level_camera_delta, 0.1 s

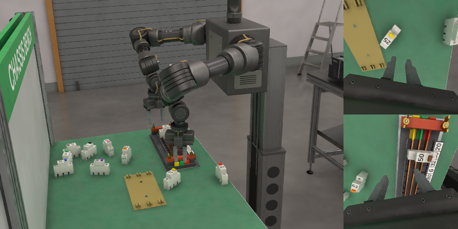R -109 750 1911, 0 100 0, 85 0 52, 62. L 4 753 1479, 0 100 0, 99 0 -17, 24. Base. Camera 895, -1 35 94, 100 4 0

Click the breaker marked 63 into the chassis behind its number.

R449500448500465500500 L500500500500500500500 B500500500
